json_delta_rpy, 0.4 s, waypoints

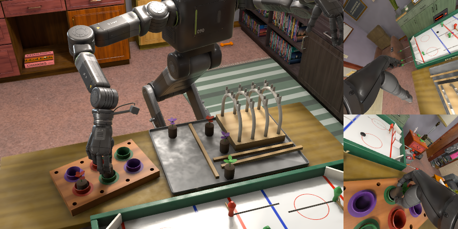R 443 -641 84, 0 0 -100, 80 -60 0, 29, tips 15 24 125, 24 68 126, 6 69 125, -10 41 61, -22 40 55. L 599 81 426, -1 0 -100, -100 0 1, 96, tips 15 12 123, 21 -106 124, 4 -106 125, -13 -107 122, -28 -104 102. Base. Camera 1406 -931 979, -71 40 -58, 50 87 -2

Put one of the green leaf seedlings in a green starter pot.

{"right": {"position": {"x": -0.5, "y": -0.9, "z": -22.3}, "rotation": {"roll": 0.0, "pitch": 0.0, "yaw": -0.1}, "grip": 0.15, "thumb": {"thumb_x": 0.4, "thumb_y": 4.3, "thumb_z": -0.6}, "index": {"index_x": -0.5, "index_y": -1.8, "index_z": -0.7}, "middle": {"middle_x": 0.0, "middle_y": -2.6, "middle_z": -0.7}, "ring": {"ring_x": -0.2, "ring_y": 0.1, "ring_z": -0.3}, "little": {"little_x": 0.4, "little_y": 0.0, "little_z": 0.0}}, "left": {"position": {"x": -0.2, "y": -0.2, "z": 0.2}}, "base": {"forward": 0.1, "left": 0.0, "turn_left": 0.0}}
